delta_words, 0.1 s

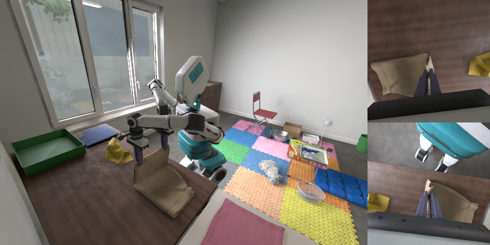R -108 568 851, 1 100 0, 79 -1 -61, 8. L -229 567 689, 0 100 0, -79 0 61, 8. Base. Camera 1478, 1 41 91, 100 -3 0

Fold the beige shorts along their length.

R right 6 down 4 near 4 tipaway 0 close 4 L right 5 down 3 near 5 tipaway 0 close 3 B500500500
